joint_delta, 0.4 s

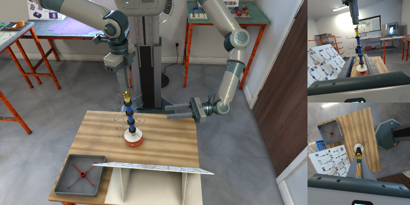R joints 101 19 -112 96 -82 71 13, 603 -47 380, 0 0 -100, -88 48 0, 15. L joints 44 38 -86 59 1 65 -134, 591 136 204, 10 -99 0, -99 -10 0, 44. Torso joints 887. Base. Camera 1227 86 898, -71 -2 -70, 0 100 -3

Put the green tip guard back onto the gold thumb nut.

R488498494497489492502485 L500500500499500500500500 B500500500
